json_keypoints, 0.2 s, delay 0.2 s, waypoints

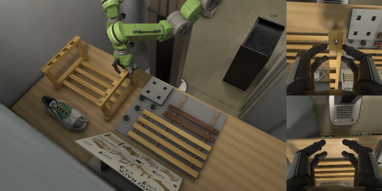R 221 -156 145, 0 0 -100, 0 100 0, 42, tips 18 -29 147, 18 29 147, -18 29 147, -18 -28 147. L 395 34 182, 3 1 -100, -2 100 1, 36, tips 18 26 146, 18 -26 146, -18 -26 146, -18 26 146. Base. Camera 835 484 1024, -39 -31 -87, -56 83 -4
{"right": {"points": [221.0, -156.2, 265.0, 221.3, -187.0, 144.9, 221.3, -125.1, 145.0], "thumb": [18.4, -29.1, 147.0], "index": [18.4, 28.8, 146.6], "middle": [-18.4, 28.8, 146.8], "ring": [-18.4, -28.5, 146.7]}, "left": {"points": [392.4, 32.9, 301.9, 394.8, 62.0, 182.1, 396.2, 6.0, 181.7], "thumb": [18.4, 26.2, 146.2], "index": [18.4, -25.8, 145.8], "middle": [-18.4, -25.8, 146.0], "ring": [-18.4, 26.3, 146.0]}, "base": [0.0, 0.0, 0.000]}

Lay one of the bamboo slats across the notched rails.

{"right": {"points": [221.6, -156.0, 264.9, 221.4, -187.4, 144.9, 221.4, -124.9, 144.8], "index": [18.4, 29.6, 146.6], "middle": [-18.4, 28.6, 146.9], "ring": [-18.4, -28.1, 146.8]}, "left": {"points": [392.6, 32.8, 314.0, 394.5, 61.8, 194.2, 395.9, 5.7, 193.8], "thumb": [18.4, 25.5, 146.2], "index": [18.4, -25.2, 145.7], "middle": [-18.4, -25.2, 145.9], "ring": [-18.4, 25.5, 146.0]}, "base": [0.0, 0.1, 0.000]}
